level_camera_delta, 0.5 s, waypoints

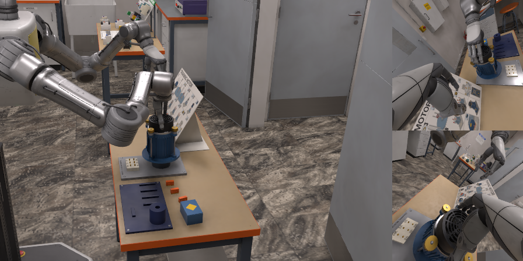R -124 745 1661, 2 100 3, -11 -3 99, 104, tips 8 -19 127, 25 117 133, 7 117 133, -11 118 129. L -162 657 1908, 0 100 -1, -78 0 63, 26, tips 14 -22 134, 16 -80 135, 7 -47 80, -11 -43 71. Base. Camera 963, 2 43 90, 100 -4 0

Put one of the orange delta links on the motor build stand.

R505458486500515501500t500503503i500501499m500499500r500500500 L500500500500500500499t500500500i500501500m500500499r500500500 B500500500
